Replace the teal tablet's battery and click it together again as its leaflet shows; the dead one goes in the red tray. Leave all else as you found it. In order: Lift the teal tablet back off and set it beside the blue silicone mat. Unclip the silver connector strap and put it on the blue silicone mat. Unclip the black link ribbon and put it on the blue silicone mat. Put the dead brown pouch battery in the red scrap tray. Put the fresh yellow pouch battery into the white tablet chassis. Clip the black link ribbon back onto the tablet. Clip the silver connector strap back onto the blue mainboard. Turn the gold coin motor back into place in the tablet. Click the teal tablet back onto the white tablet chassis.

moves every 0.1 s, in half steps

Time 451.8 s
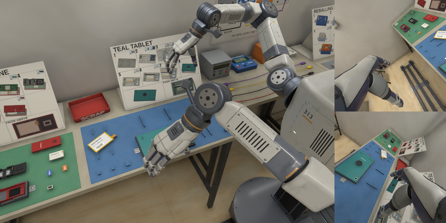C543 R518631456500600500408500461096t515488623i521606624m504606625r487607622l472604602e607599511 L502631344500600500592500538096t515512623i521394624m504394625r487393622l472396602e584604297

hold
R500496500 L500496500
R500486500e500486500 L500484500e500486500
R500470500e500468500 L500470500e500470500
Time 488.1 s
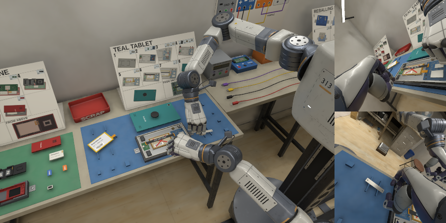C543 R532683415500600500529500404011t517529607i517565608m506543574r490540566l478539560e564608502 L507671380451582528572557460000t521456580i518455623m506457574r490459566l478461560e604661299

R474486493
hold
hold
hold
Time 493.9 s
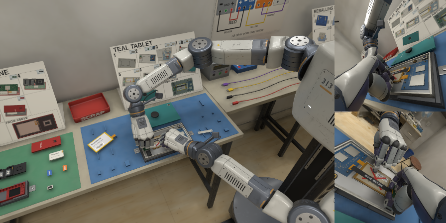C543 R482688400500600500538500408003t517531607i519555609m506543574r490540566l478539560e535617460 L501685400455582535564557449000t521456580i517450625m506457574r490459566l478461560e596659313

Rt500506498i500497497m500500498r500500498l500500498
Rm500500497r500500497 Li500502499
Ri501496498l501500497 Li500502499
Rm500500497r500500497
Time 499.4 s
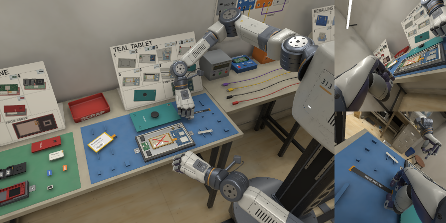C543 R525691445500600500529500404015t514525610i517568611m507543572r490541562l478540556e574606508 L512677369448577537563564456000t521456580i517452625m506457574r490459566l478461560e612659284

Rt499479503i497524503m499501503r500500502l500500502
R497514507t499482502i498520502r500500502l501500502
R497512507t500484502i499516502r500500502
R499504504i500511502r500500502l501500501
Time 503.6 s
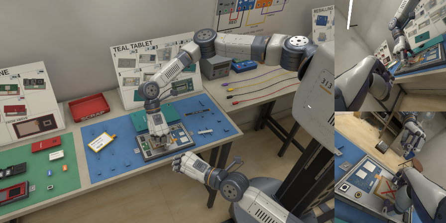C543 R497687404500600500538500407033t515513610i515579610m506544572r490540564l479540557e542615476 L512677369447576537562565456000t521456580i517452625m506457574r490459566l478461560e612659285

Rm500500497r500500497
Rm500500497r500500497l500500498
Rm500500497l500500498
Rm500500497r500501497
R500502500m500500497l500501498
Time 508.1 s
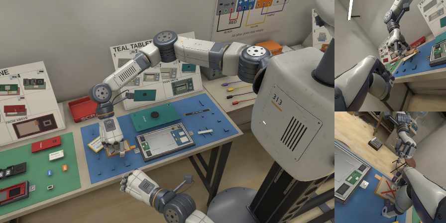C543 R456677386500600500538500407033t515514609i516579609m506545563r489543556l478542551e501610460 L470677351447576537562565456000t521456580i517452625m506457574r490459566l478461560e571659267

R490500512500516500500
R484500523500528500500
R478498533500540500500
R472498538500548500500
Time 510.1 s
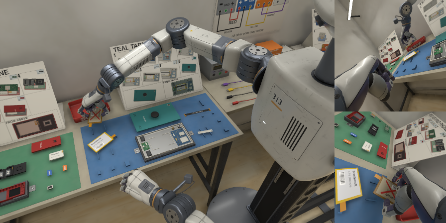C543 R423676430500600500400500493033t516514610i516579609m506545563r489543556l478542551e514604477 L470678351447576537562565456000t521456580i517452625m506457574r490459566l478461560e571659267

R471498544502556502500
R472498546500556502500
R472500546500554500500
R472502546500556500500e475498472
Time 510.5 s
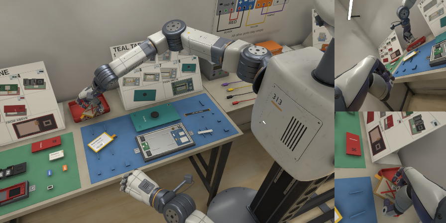C543 R416676440500600500406500534033t516514610i516579609m506545563r489543556l478542551e510605473 L470677351447576537562565456000t521456580i517452625m506457574r490459566l478461560e571659267

R474502546502554500500e469496467
R476500545502552500500
R477504543500548500500
R479508540500534500500
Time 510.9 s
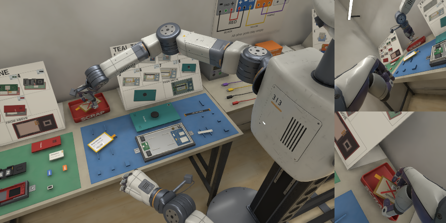C543 R411677449500600500425500566033t516514610i516579609m506545563r489543556l478542551e504605466 L470677351447576537562565456000t521456580i517452625m506457574r490459566l478461560e571659267

R481510538500518500500
R485512531
R491510520502502500500
R496506511
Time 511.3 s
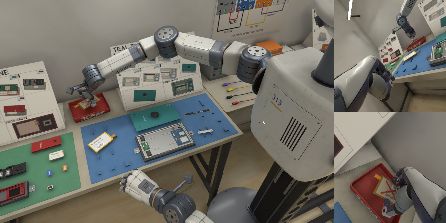C543 R408679455500600500429500570033t516514610i516579609m506545563r489543556l478542551e502607463 L470677351447576537562565456000t521456580i517452625m506457574r490459566l478461560e571659267

hold
hold
hold
R503508504
R505518505
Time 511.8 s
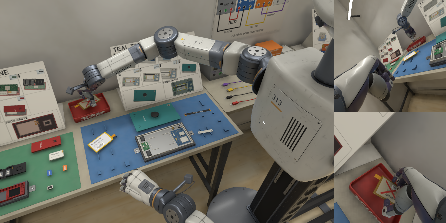C543 R408680455500600500429500570033t516514610i516579609m506545563r489543556l478542551e502607463 L470677351447576537562565456000t521456580i517452625m506457574r490459566l478461560e571659267

R503530506
R501536504
R500534502
R500526500
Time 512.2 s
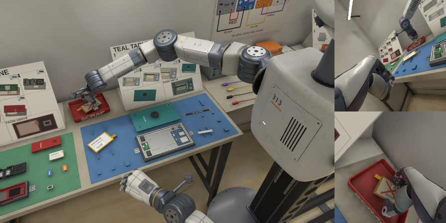C543 R409687456500600500429500570033t516514610i516579609m506545563r489543556l478542551e502610462 L470678351447576537562565456000t521456580i517452625m506457574r490459566l478461560e571659267

R502518500
R500512500
hold
hold
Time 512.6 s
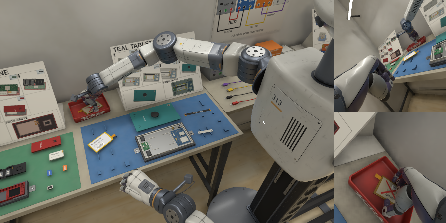C543 R409690456500600500429500570033t516514610i516579609m506545563r489543556l478542551e501612461 L470677351447576537562565456000t521456580i517452625m506457574r490459566l478461560e571659267

hold
Rt500503499i500497499
R500496500t499500500i500499500
R500494500t500499502i500502503
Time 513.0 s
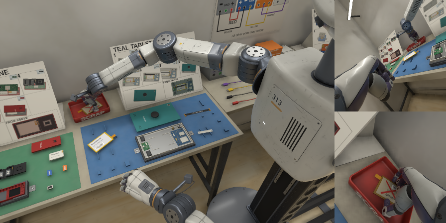C543 R409689456500600500429500570033t516514610i516579609m506545563r489543556l478542551e501612461 L470678351447576537562565456000t521456580i517452625m506457574r490459566l478461560e571659267

R500490500t500496507i500504507
R500480500t500497505i499505507m500500502r500499501l500499501
R500474500t500497503m500499506r501497503l500500503e505484507
R500480500m500498507r500498506l500499503e503482504
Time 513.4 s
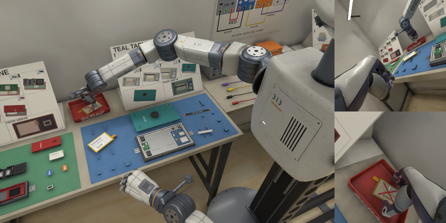C543 R409685456500600500429500570039t516510615i515584616m506544566r490541558l478541553e502610462 L470677351447576537562565456000t521456580i517452625m506457574r490459566l478461560e571659267

Rm500499507r500499504l501498506e501492504
Rm500500506r500500503
Rt499500500r500500502l500500503
R500498500t500503496i501495492m500500503r500500505l500500503
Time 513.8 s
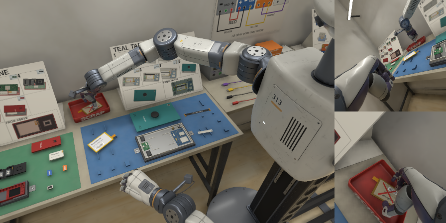C543 R409685456500600500429500570039t515510615i515584616m506544573r490540562l478540558e502609462 L470678351447576537562565456000t521456580i517452625m506457574r490459566l478461560e571659267

R500486500t500505493i501495493r500500504
R501474496498498500500i501496493
R509466480498492500500t501503496i500499498l501500500
R515464463500484500500t500502501i500497499m500500499r500500499l501500499
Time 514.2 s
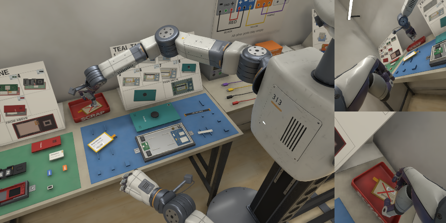C543 R410679453500600500426500567031t516515608i516579609m506543574r490540566l479539560e503607464 L470678351447576537562565456000t521456580i517452625m506457574r490459566l478461560e571659267

R517474460500468500500t500502498i500499499m500501500r500500501l501500500
R514488465498452498500t500502499i500498499m500500499r500500499
R513498471497444496500t500504498i500497499m500500497r500500498l500500498
R511502472499444496500t500500499i500500499m500500501r500501500l500499500
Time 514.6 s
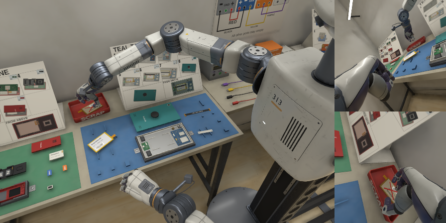C543 R413677446501600499409501542028t516517607i516576608m506544573r490540565l479539559e508605470 L470677351447576537562565456000t521456580i517452625m506457574r490459566l478461560e571659267

R511502470499444496500i500501500m500500501r500500501l500500501
R512500467498442498500l500500501
R513500471498442498500e513494514
R513500471499442496500
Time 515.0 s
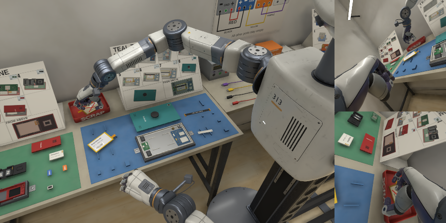C543 R416677440504600500400504500029t516517607i516577608m506544574r490540566l479539560e511605474 L470677351447576537562565456000t521456580i517452625m506457574r490459566l478461560e571659267

R513500471499444496500
R513502469500444498500
R513502469500444498500
R515504471502442498500
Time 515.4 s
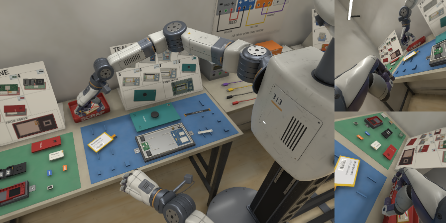C543 R419677433505600503411506454029t516517607i516577608m506544574r490540566l479539559e511606473 L470678351447576537562565456000t521456580i517452625m506457574r490459566l478461560e571659267

R515502471502442498500
R515502469502442498500
R514502467502442498500
R515502469502442498500
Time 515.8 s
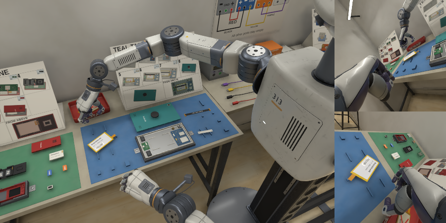C543 R422677426505600506439508421029t516517607i516577608m506544574r490540566l479539559e508609470 L470677351447576537562565456000t521456580i517452625m506457574r490459566l478461560e571659267

R515504471502442498500e476504470
R515504471504442497500e475504466
R515502469504442499500e475508464
R517504468502442500500
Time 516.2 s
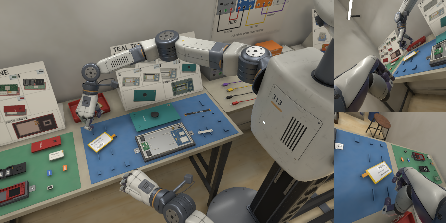C543 R425678419502599510478510403029t516517607i516577608m506544574r490540566l479539559e503611463 L470677351447576537562565456000t521456580i517452625m506457574r490459566l478461560e571659267

R515504471502444500500
R515504471504444499500
R515502471504444499500
R515502471502444500500
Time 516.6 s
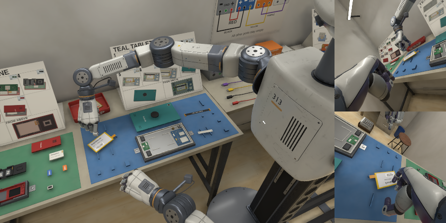C543 R429679413497599512520512403029t516517607i516577608m506544574r490540566l479539559e498613454 L470678351447576537562565456000t521456580i517452625m506457574r490459566l478461560e571659267

R517502470502444500500
R517504470504442501500e479496455
R515502471504444501500
R513502473502448500500
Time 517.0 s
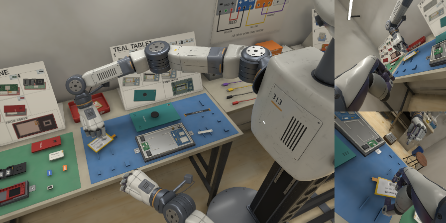C543 R432679407491599512558514420029t516517607i516577608m506544574r490540566l479539559e494613445 L470677351447576537562565456000t521456580i517452625m506457574r490459566l478461560e571659267

R512502477502456500500
R511502482502464502500
R508500486500474502500
R504500491500484500500
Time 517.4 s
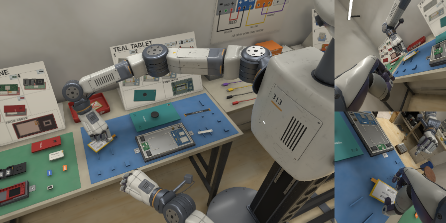C543 R434680403488599509576515436029t516517607i516577608m506544574r490540566l479539559e492613440 L470677351447576537562565456000t521456580i517452625m506457574r490459566l478461560e571659267

hold
hold
R500500500500500500500
hold
R500502500t499496504i499503504
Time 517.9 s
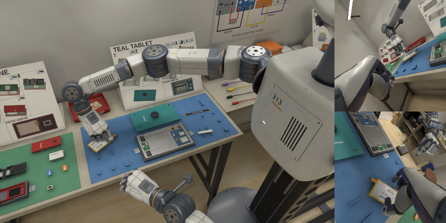C543 R434680403488599510577515438029t516517607i516577608m506544574r490540566l479539559e492613439 L470677351447576537562565456000t521456580i517452625m506457574r490459566l478461560e571659267

R496512503497500496500
R493522505494502491500i499503503
R492528503492502489500
R496530503490500490500
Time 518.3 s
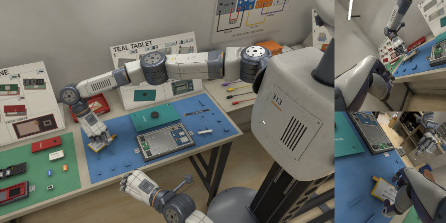C543 R433685404494600505577507437034t515513611i515581611m506544574r490540566l479539559e491617432 L470678351447576537562565456000t521456580i517452625m506457574r490459566l478461560e571659267

R498524502
R500520502500500498500
R500514502
R500510500
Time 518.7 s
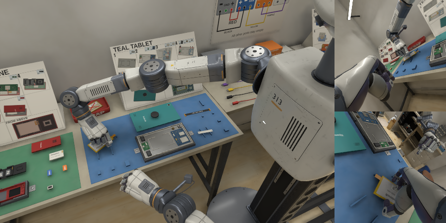C543 R433688404496600503577505437035t515513611i515581611m506544574r490540566l479539559e490620425 L470677351447576537562565456000t521456580i517452625m506457574r490459566l478461560e571659267

hold
hold
hold
R498502500t500503500i500497500
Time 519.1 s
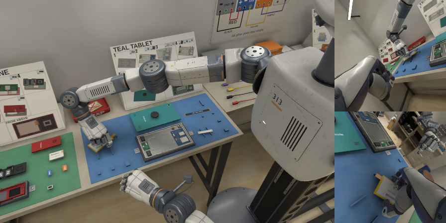C543 R433689404496600503577505437035t515513611i515581611m506544574r490540566l479539559e490620424 L470677351447576537562565456000t521456580i517452625m506457574r490459566l478461560e571659267

Rt501505499i501495499m500500497r500500497l500500498
R500502500l501500497
Rm500500497r500500497
Rt500505499i501495499m500500497r500500497l501501497
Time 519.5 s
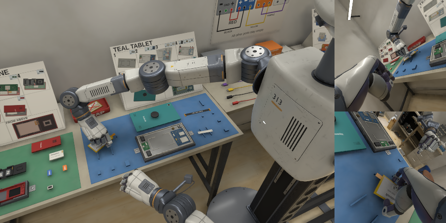C543 R433689404496600503577505437033t515514610i515580611m506544571r490540563l479539557e490621423 L470677351447576537562565456000t521456580i517452625m506457574r490459566l478461560e571659267

Rm500500497r500500497
Rm500500497l500500498
R500496500m500500497r500500497l500500498
R500490500
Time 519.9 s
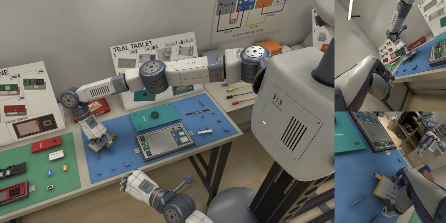C543 R433688404496600504577505437033t515514610i516580611m506544567r490540560l479540554e490620423 L470678351447576537562565456000t521456580i517452625m506457574r490459566l478461560e571659267

R500480500498500498500m500500497r500501497l500501498
R500472500
R500464500497500496500i500495499m500500497l500501498
R500462500495500495500
